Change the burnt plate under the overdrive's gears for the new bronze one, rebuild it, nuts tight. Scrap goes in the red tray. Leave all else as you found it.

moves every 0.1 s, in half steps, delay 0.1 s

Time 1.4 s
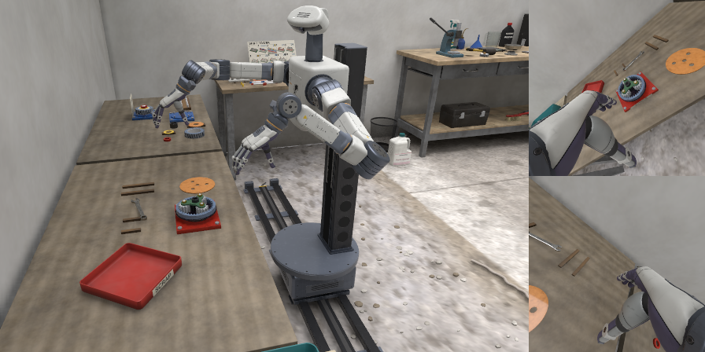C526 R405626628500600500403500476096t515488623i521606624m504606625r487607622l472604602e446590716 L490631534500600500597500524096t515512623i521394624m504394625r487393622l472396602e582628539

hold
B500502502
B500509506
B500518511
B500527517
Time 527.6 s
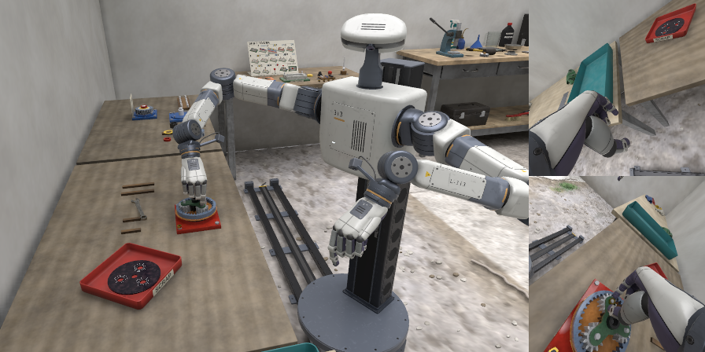C526 R447657527500600500536500407006t515531625i515562626m506542572r490540565l479540558e459586624 L544637427500600500584500554032t515486624i515421626m506457574r491460566l479461560e646606431

R502496498500380498500i500500499m500501501
R500496498500378498500i500499500m500501501l500499501
R500498498500378500500m500501501e481502387
R500498498500376500500e489492387
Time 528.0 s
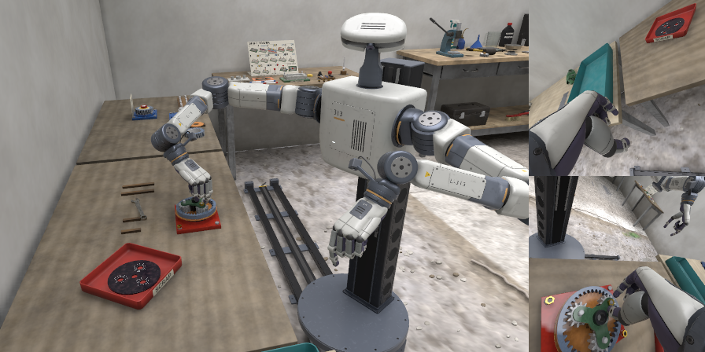C526 R447656527500600500592500461008t515531625i515564625m506543573r490540566l479539559e454590608 L544637427500600500584500554032t515486624i515421626m506457574r491460566l479461560e646606431

R500500500500378500500i500499500e496484392
R500498500500380500500
R500500500502378502500
R498500500502378502500
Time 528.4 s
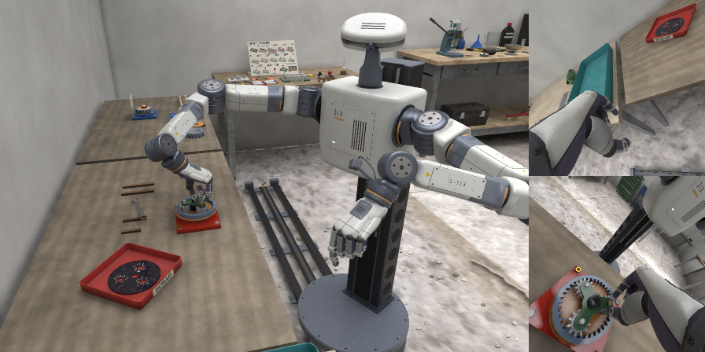C526 R448655526501600499591499542007t515531625i515563626m506543574r490540566l479539560e453588587 L544637427500600500584500554032t515486624i515421626m506457574r491460566l479461560e646606431

R498500500501378504500e511468449
R498498502500378502500e512450464
R498496502500378502500e512444476
R500498502500378502500
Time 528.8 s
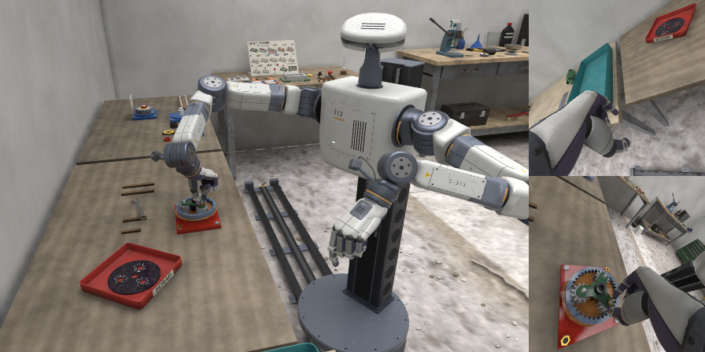C526 R447655526501600499530500595007t515531625i515563626m506543574r490540566l479539560e454583577 L544637427500600500584500554032t515486624i515421626m506457574r491460566l479461560e646606431

R500500502500378502500
R498500502500380500500e501472529
R498498500502378500500
R500498500500380500500
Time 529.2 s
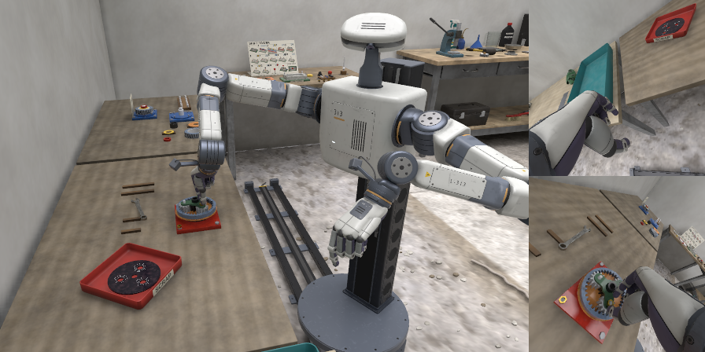C526 R447655527501600500449501586007t515531625i515563626m506543574r490540566l479539560e455576579 L544637427500600500584500554032t515486624i515421626m506457574r491460566l479461560e646606431

R502500500500380500500
R500500500500380500500e495510599
R500500500498380500500e498538619
R498500502498380500500
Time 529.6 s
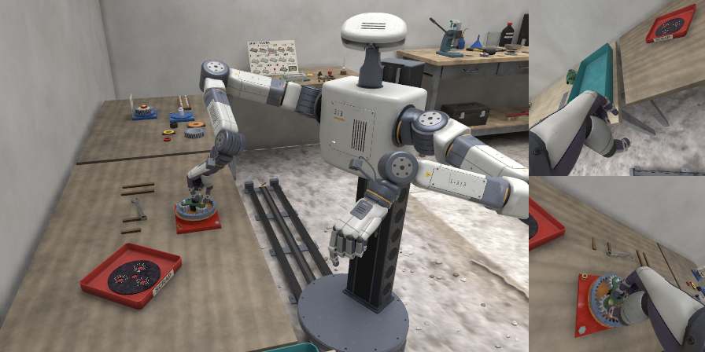C526 R447655527501600501402500521007t515531625i515563626m506543574r490540566l479539560e455574593 L544637427500600500584500554032t515486624i515421626m506457574r491460566l479461560e646606431

R498500502498378500500
R498498502498384502500
R498502500498394500500
R498504500498402500500
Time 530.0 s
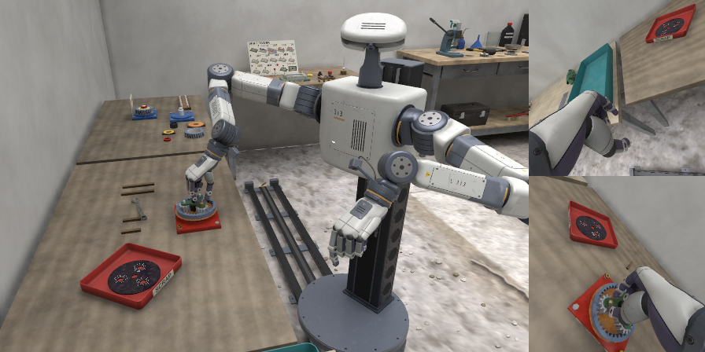C526 R447655527500600501418500443007t515531625i515563626m506543574r490540566l479539560e458581617 L544637427500600500584500554032t515486624i515421626m506457574r491460566l479461560e646606431

R498508500498416500500
R496508499498428500500e511520530
R496506499498454500500e506516515
hold
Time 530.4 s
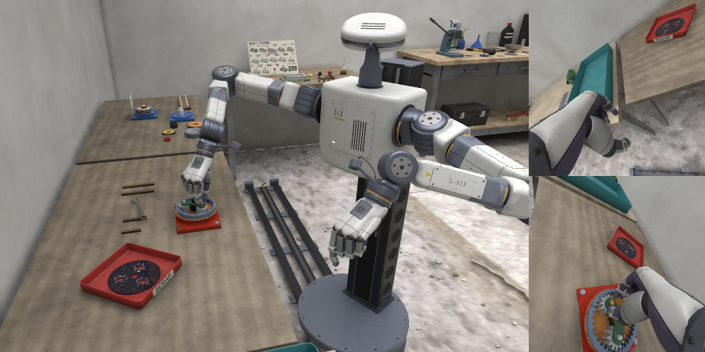C526 R447656527500600500460500408007t515531625i515563626m506543574r490540566l479539560e461584628 L544637427500600500584500554032t515486624i515421626m506457574r491460566l479461560e646606431

R498500500500496500500
hold
hold
Rt500507500i500495500
hold
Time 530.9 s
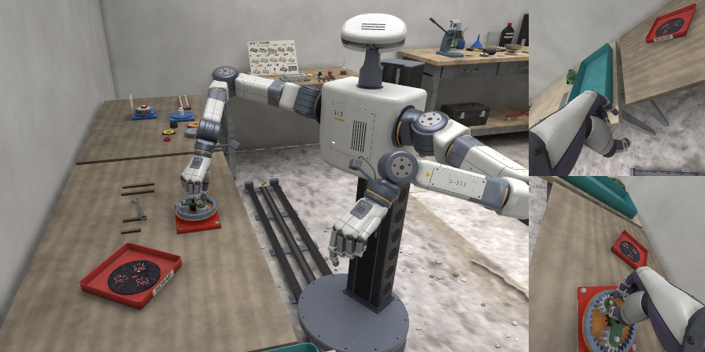C526 R447656526500600500464500407007t515531625i515563626m506543574r490540566l479539560e461585629 L544637427500600500584500554032t515486624i515421626m506457574r491460566l479461560e646606431

R500502500i501494500
Rt501505498i501495498r500500499
Rt500501500i500498500r499500500
R500502500
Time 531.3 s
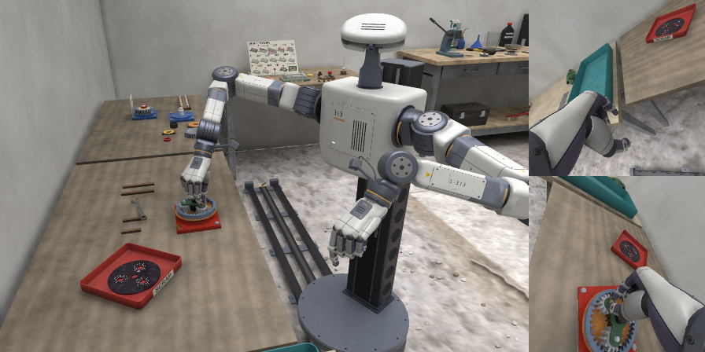C526 R447657527500600500464500407000t515539624i516555625m506543574r490540566l479539560e461585628 L544637427500600500584500554032t515486624i515421626m506457574r491460566l479461560e646606431

R500506500t500501500i500501500
R500510500t500506498i501494498m500500499r500500499l500501499
R500512502500506498500m500500497r501500497l501500497
R500512502500526498500t500503499i500496499l501500497
R500514502502552498500i500499500m500500497r500500497l501500497
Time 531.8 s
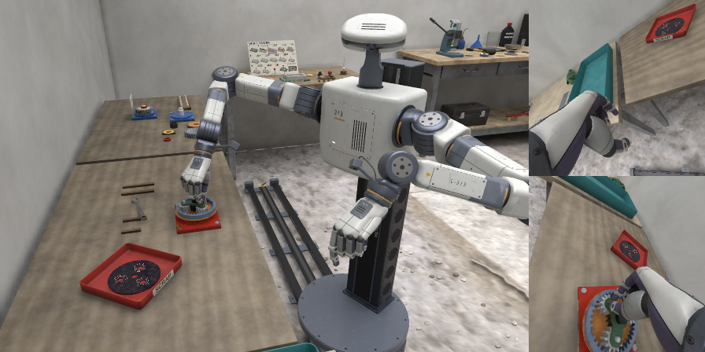C526 R447657526500600500463500407000t515541624i517553624m506543573r490540565l479539558e461585628 L544637427500600500584500554032t515486624i515421626m506457574r491460566l479461560e646606431

R498514502502580500500t501501500m500500497e485528471
R498514502502598500500i500501500m500500498r500501499l500501499e477534456
R498514502500612500500t501500500m500500501l500501501e470522428
R500514502500620500500i500502501r500500501l500500501e467506399
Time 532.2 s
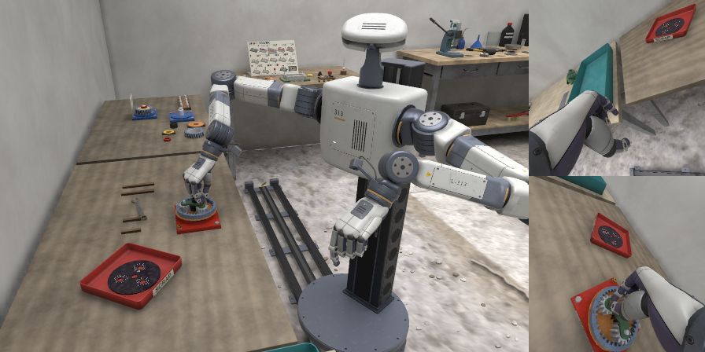C526 R447657526500600500425500434000t514541624i517553624m506544569r490540562l479539556e459589624 L545637427500600500584500554032t515486624i515421626m506457574r491460566l479461560e646606431

R500514502502622500500i500501501e470496381
R500514502502622498500i500500501e479492377
R500514502502622498500e486500382 Le502496500
R502514502502624498500t501501500i499502500e495490388
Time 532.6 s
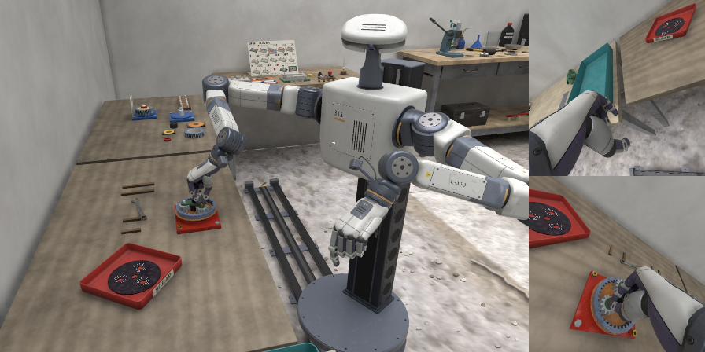C526 R447657526500600499400500509000t514540624i517552625m506543571r490540563l479539557e453588603 L545637427500600500584500554032t515486624i515421626m506457574r491460566l479461560e646607431

R502516502502624498500t501500500e502472393
R504516503504622499500t501501500m500500501l500500501e510460404
R502514502502624498500r500500501e508488428
R502514502502624498500t501503500i500499500
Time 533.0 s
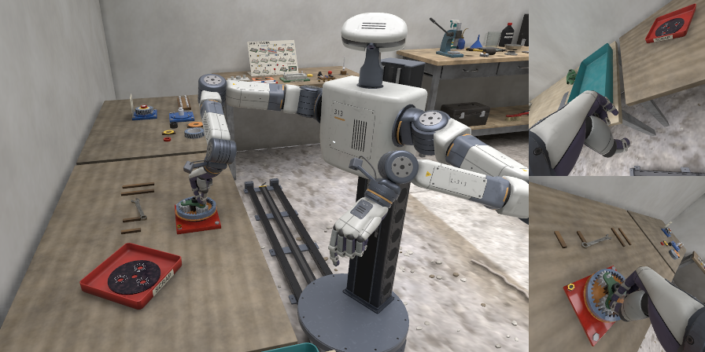C526 R447657527500600499439501580000t514541623i517553624m506544571r490540563l479539557e453583583 L544637427500600500584500554032t515486624i515421626m506457574r491460566l479461560e646606431

R502514502500624498500t501503499i500498500m500500498r500501499l501500499
R502514500500622498500m500500497r500501498l501501498
R502516500500624498500t501502499i500499500
R502516498500622498500t501501500i500501500m500500499
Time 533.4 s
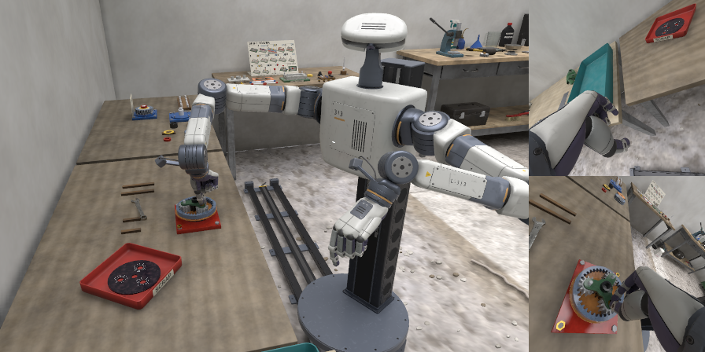C526 R447657527499600500518501598000t514541624i517552624m506544570r490541562l479540556e454587577 L544637427500600500584500554032t515486624i515421626m506457574r491460566l479461560e646606431

R502516498500624498500m500500501
R500516498500624498500t501501500i500502501r500500501l500499501e494518550
R500516498500624498500i500501501e495508566
R498516500500624500500t501502500i500500501e496510583
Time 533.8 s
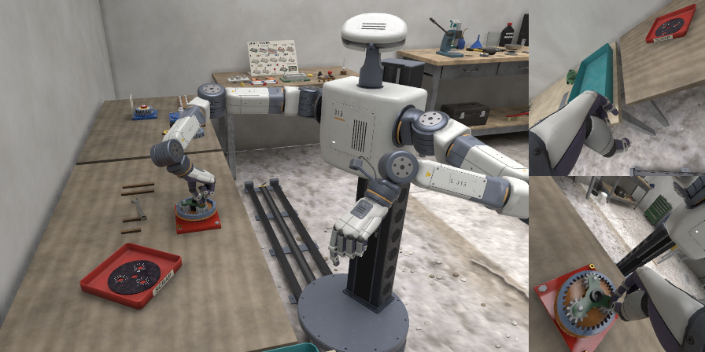C526 R448657527500600500585500553000t515541624i517552624m506544570r490541562l479540556e453591583 L544637427500600500584500554032t515486624i515421626m506457574r491460566l479461560e646606431

R498516500500624500500t500501500i499501501e500510595
R498516500500624500500e508506609
R496516499498624500500t501501500i499503501m500500501e514504610
R496518501498622500500r500500501l500500501e520500607
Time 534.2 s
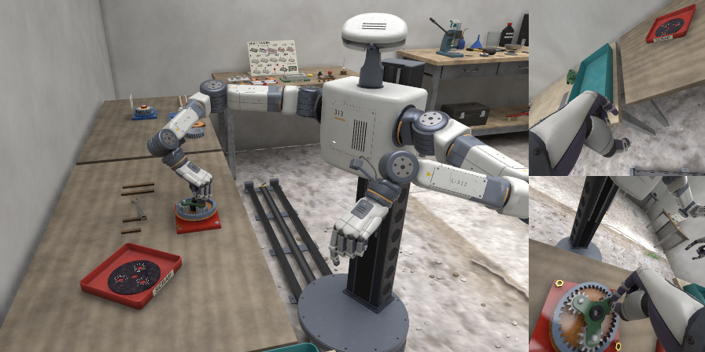C526 R448657526499600501596501473000t514540624i517551625m506544570r490541563l479539557e453591601 L545637428500600500584500554032t515486624i515421626m506457574r491460566l479461560e646606431

R496518501498618498500m500500502
R495518503500616498500t501499500
R495518503500600498500t502499500i499504501r500500501l500500501
R497518504500580500500m500500501
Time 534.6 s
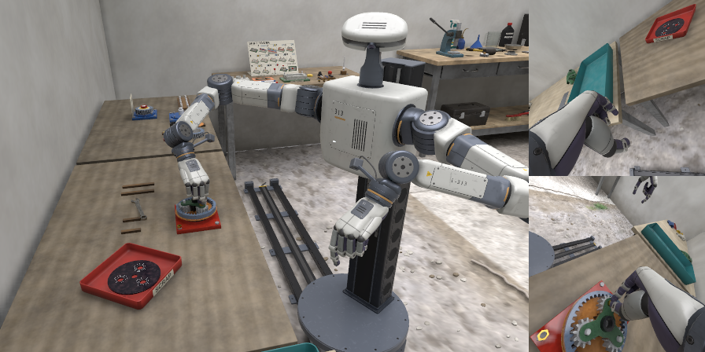C526 R447657526500600500548500412000t513540624i517551625m506544572r490541564l479539557e457590620 L545637428500600500584500554032t515486624i515421626m506457574r491460566l479461560e646606431

R497518504500550500500t502501500i499503501
R497518504500524500500
hold
hold
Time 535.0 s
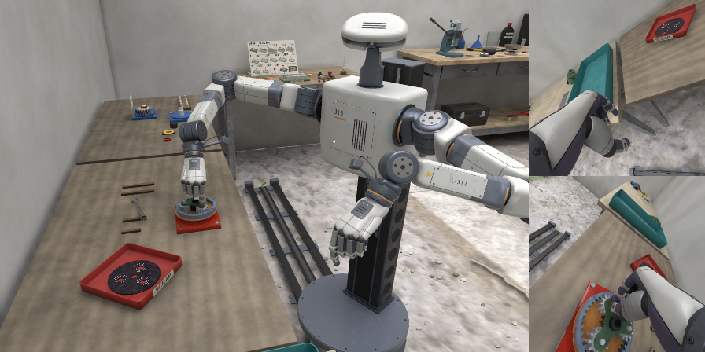C526 R447657526500600500511500401000t513540624i517552624m506543573r490541564l478539558e460588627 L545637427500600500584500554032t515486624i515421626m506457574r491460566l479461560e646606431

R498502500500500500500r500499501
hold
Rt502498501i500503501
hold
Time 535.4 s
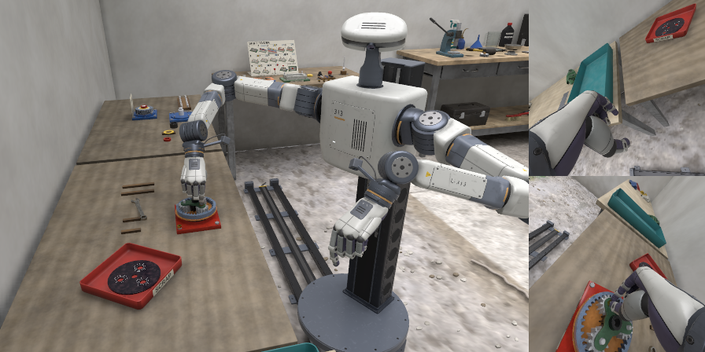C526 R447657526500600499510499401000t514540624i516554625m506544573r490540565l478539558e460588627 L544637427500600500584500554032t515486624i515421626m506457574r491460566l479461560e646606431

Ri500501500
Rt501499500
R500500500
R500500500
hold
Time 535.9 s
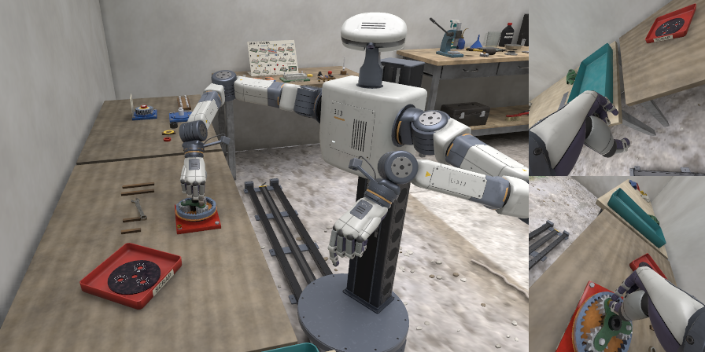C526 R447657526500600499510500401000t515539624i516555625m506544573r490540565l478539558e460588627 L544637427500600500584500554032t515486624i515421626m506457574r491460566l479461560e646606431

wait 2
Rt500499500i500501500m500500501l501500501
Rt500495500i499504500
Rt500492500i499508500m500500501r500500501
Rt500491500i499508500m500500501l500500501
hold
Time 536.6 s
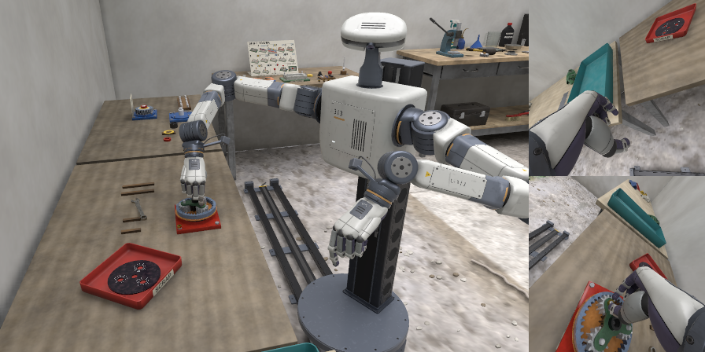C526 R447657526500600499510499401003t515534624i516560625m506544574r490540566l479539559e460588627 L544637427500600500584500554032t515486624i515421626m506457574r491460566l479461560e646606431

hold
hold
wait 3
R500498500
R500492502502498498500
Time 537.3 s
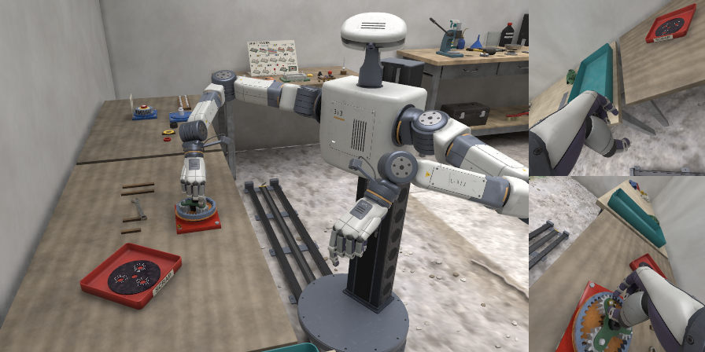C526 R447657526500600499510499401009t515529624i515564625m506544574r490540566l479539560e460588627 L544637427500600500584500554032t515486624i515421626m506457574r491460566l479461560e646606431

R489490494502480498500
R471490479502450500500e478526452
R458494462500426500500e467544419
R451500453500412498500e464546388 Le500500500
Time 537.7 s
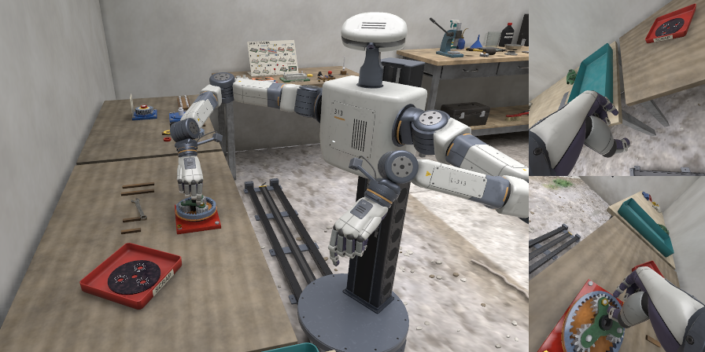C526 R444655524500600501531501405009t515529624i515564625m506544574r490540566l479539560e458590623 L544637428500600500584500554032t515486624i515421626m506457574r491460566l479461560e646606431

R446504448498402500500
R450514449498402500500
R458538458500420500500
R470558473500444500500
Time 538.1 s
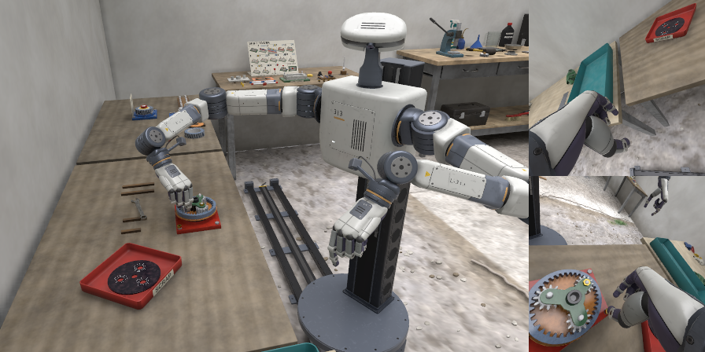C526 R434657514501600500582499442009t515529624i515564625m506544574r490540566l479539560e452597598 L544637427500600500584500554032t515486624i515421626m506457574r491460566l479461560e646606431

R484556489500472502500
R492540499
R498520502
hold
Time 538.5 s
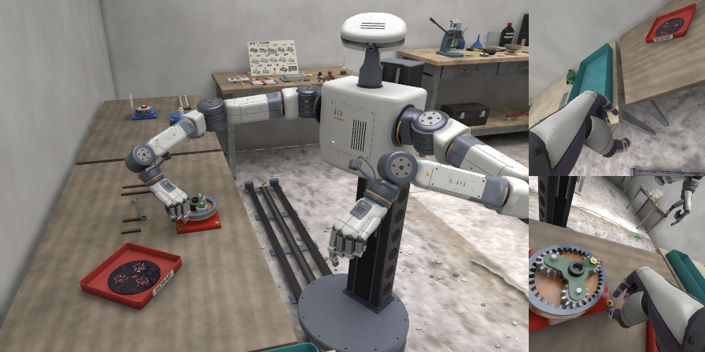C526 R431666511501600499591499458009t515529624i515564625m506544574r490540566l479539560e453603582 L544637427500600500584500554032t515486624i515421626m506457574r491460566l479461560e646606431

hold
hold
R500500502
hold
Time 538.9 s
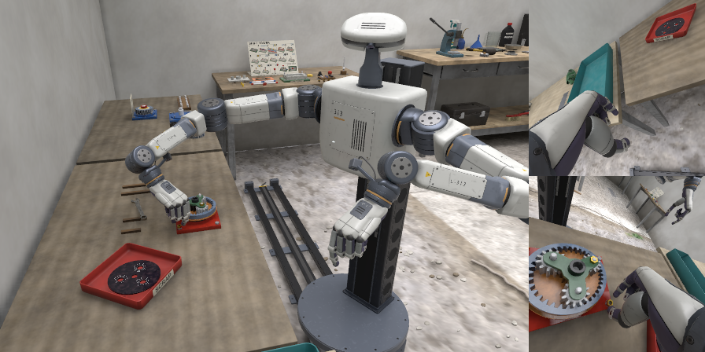C526 R431667511500600500591500458009t515529624i515564625m506544574r490540566l479539560e453603582 L544637427500600500584500554032t515486624i515421626m506457574r491460566l479461560e646606431

hold
hold
R500506500502508500500
R500514500502516500500
R500520502500520500500
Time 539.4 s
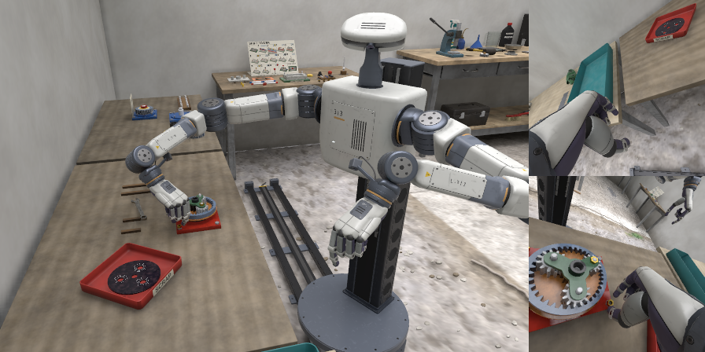C526 R431667511500600500590500456009t515529624i515564625m506544574r490540566l479539560e453603582 L544637427500600500584500554032t515486624i515421626m506457574r491460566l479461560e646606431

R500518502500518500500
R498510502500512500500
hold
hold
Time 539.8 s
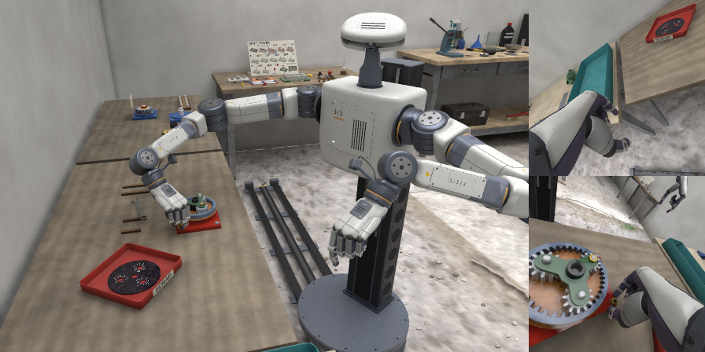C526 R431670512500600501584500446009t515529624i515564625m506544574r490540566l479539560e453604586 L544637427500600500584500554032t515486624i515421626m506457574r491460566l479461560e646606431

hold
R500500500
Rt500504500i500496500
hold
Rt500504500i500495500
Rt500503500i500496500
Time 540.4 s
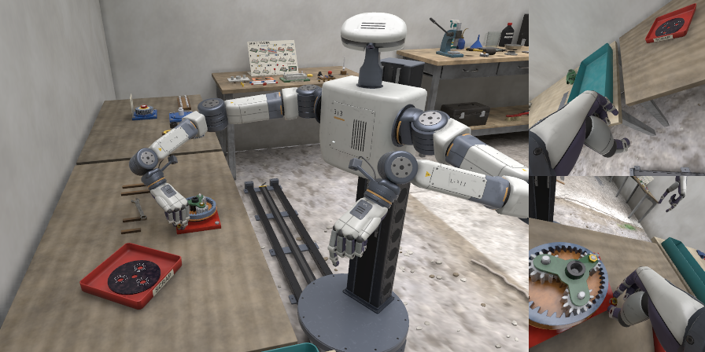C526 R431670512500600500584500446005t515532624i515561625m506544574r490540566l479539560e453604586 L544637427500600500584500554032t515486624i515421626m506457574r491460566l479461560e646606431

Rt500503500i500499500
Rt500499500i500498499
Rt500503499i501494498m500500499r500500499l500500499
Rt501507498i502490497m500500497r500500497l500500497
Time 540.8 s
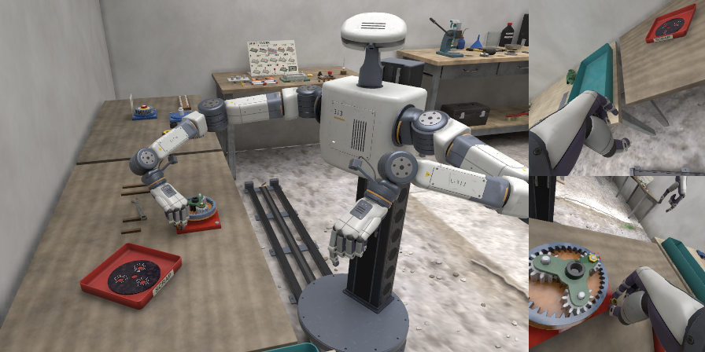C526 R431670512500600500584500446003t515533624i516559625m506544574r490540566l479539560e453604586 L544637427500600500584500554032t515486624i515421626m506457574r491460566l479461560e646606431

Rt501508498l501500497
Ri501492498m500500497r500500497
Rt501508498m500500497r500500497l501501498
Rm500500497l500500498
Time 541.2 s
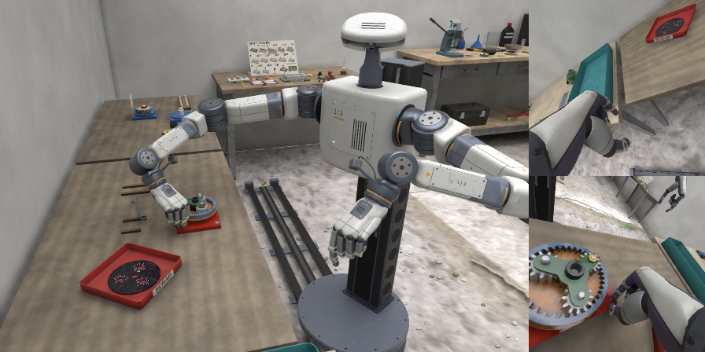C526 R431670512500600500584500446002t515534624i516558625m506544571r491540563l479539557e453604586 L544637427500600500584500554032t515486624i515421626m506457574r491460566l479461560e646606431

R500494500m500500497r500500497l500500498
R500480500m500500497r500500497l500500498
R500458500
R500432500m500500497r499501498l500501498
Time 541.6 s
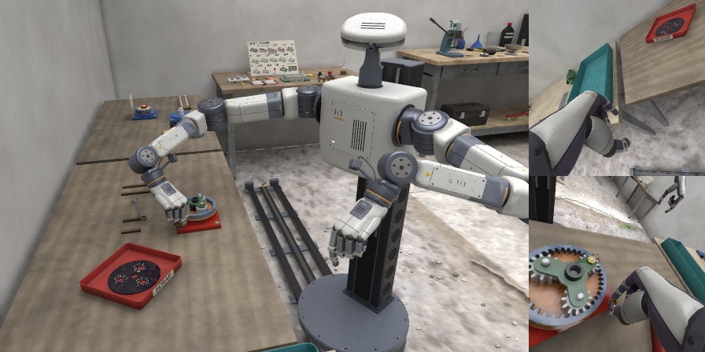C526 R431668512500600500584500446002t515534624i516558626m507544567r491540559l479540554e453604586 L544637427500600500584500554032t515486624i515421626m506457574r491460566l479461560e646606431

R502428502500478500500
R501446508500438500500m500500497r500501498l500501498
R500472512500402500500
R500486512500382498500
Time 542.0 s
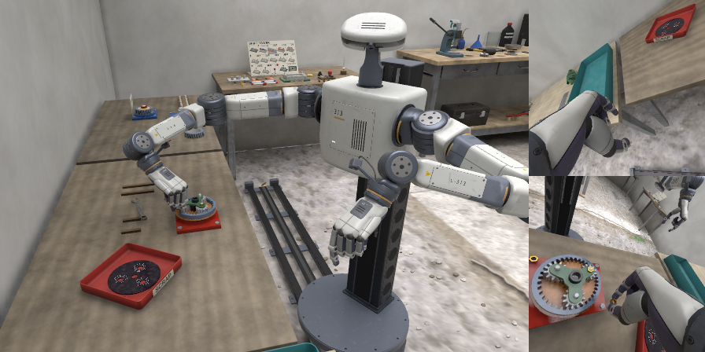C526 R431656513499600500595501469002t515534624i516558626m507544564r490541557l479541552e453599583 L544637428500600500584500554032t515486624i515421626m506457574r491460566l479461560e646606431

R502494514502376498500m500501499r499501499l500501499
R503496517502372500500e519476424
R503498519502370500500e514458452 Le500498500
R501498516502370500500r500502500e513434474
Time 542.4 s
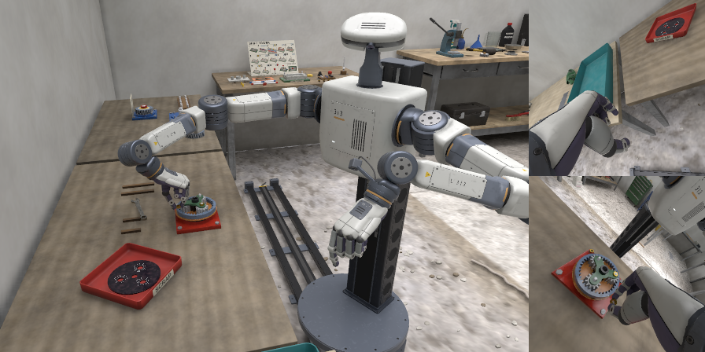C526 R431654516500600499586501550002t515534624i516558626m507545563r490542556l478542551e456596566 L544637427500600500584500554032t515486624i515421626m506457574r491460566l479461560e646606431

R501500518502370500500e505432495
R501498520502372500500e499438520
R501498520500372498500e493450541
R501498518500374498500e493452554
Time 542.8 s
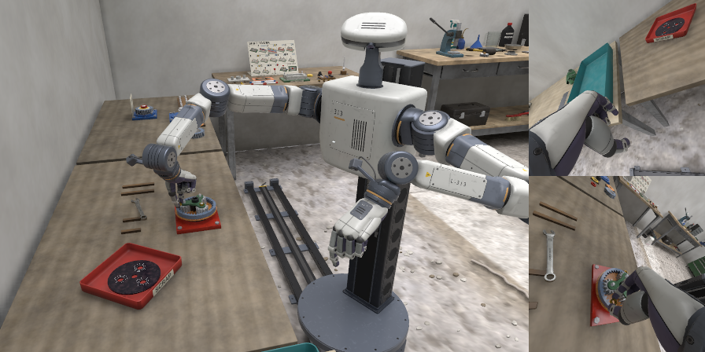C526 R431654520500600500516500599002t515534624i516558626m507545563r490543556l478542551e457584565 L544637427500600500584500554032t515486624i515421626m506457574r491460566l479461560e646605431

R501500518500372498500e490460569
R503500519500372500500e489468587
R503498517500374500500e490480596
R503498517500372500500e493492614
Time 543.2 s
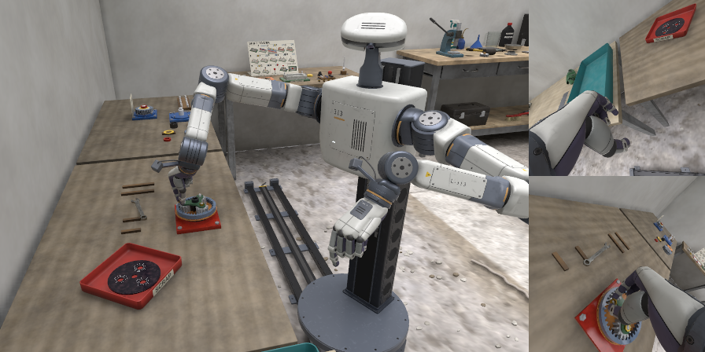C526 R431654523500600500435500576002t515534624i516558626m507545563r490543556l478542551e455576578 L544637427500600500584500554032t515486624i515421626m506457574r491460566l479461560e646606431

R503500519500372500500e496514629
R503500519500372500500e504526641
R501498518498374500500e516532645
R501498516498380500500
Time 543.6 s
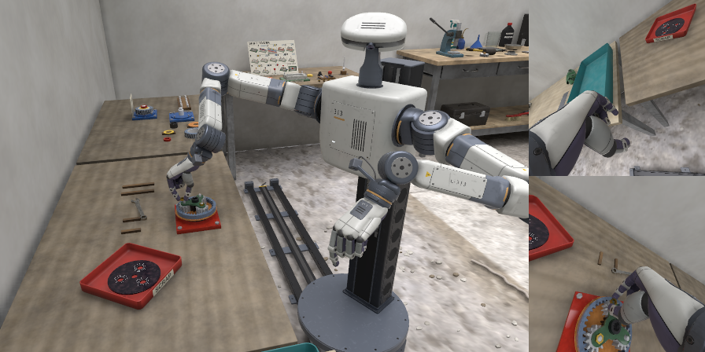C526 R432654526501600501400501498002t515534624i516558626m507545563r490543556l478542551e455577602 L544637427500600500584500554032t515486624i515421626m506457574r491460566l479461560e646605431

R501500516498386500500
R500500514498400500500
R498502514498414500500
R496504511498426500500
